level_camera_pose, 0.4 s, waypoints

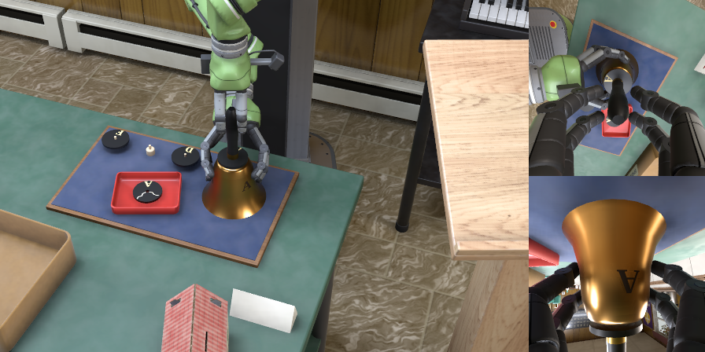R -49 993 1017, -3 58 -82, 100 0 -4, 79, tips 19 -49 147, 18 46 146, -18 40 147, -18 -43 147. L -51 854 1018, 0 100 0, 2 0 -100, 31, tips 19 24 147, 18 -24 146, -18 -23 147, -18 23 147. Base. Camera 1065, 1 70 71, 100 -1 0
R488748504497558418600500496079t500500500i500500500m500500500r500500500 L487714505500600500502500400031t500500500i500500500m500500500r500500500 B500500500

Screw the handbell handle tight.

R488749505497558418600500496064t500521499i501466494m501473494r501531494 L486713502500600500582500443031i500501500
